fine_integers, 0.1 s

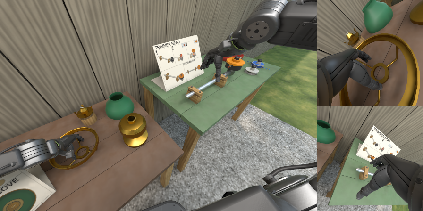R 469 -329 1061, 0 0 -100, 100 0 0, 81, tips 13 -10 103, 18 89 104, 3 90 105, -11 90 102, -24 88 86. L 473 267 764, 1 0 -100, -99 15 -1, 74, tips 13 4 104, 20 -82 106, 5 -83 105, -8 -33 56, -18 -33 50. Base. Camera 131 -23 1288, 68 -20 -70, -28 -96 0
46912,-32865,106096,-22191,-22205,19,8060,1254,-1035,10329,1775,8899,10427,331,8962,10528,-1054,8990,10218,-2366,8784,8576,47345,26700,76433,-20364,23797,-33,7376,1294,380,10446,1964,-8230,10556,519,-8283,10521,-841,-3344,5584,-1795,-3280,4988,0,0,0

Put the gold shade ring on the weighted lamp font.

46884,-32853,106107,-22195,-22211,10,8060,1252,-1034,10330,1776,8898,10428,329,8961,10529,-1056,8989,10218,-2367,8783,8577,47300,26640,73688,-20345,23772,-63,7327,1290,354,10433,1960,-8212,10544,523,-8268,10521,-843,-3349,5599,-1742,-3284,5057,-8,0,-2
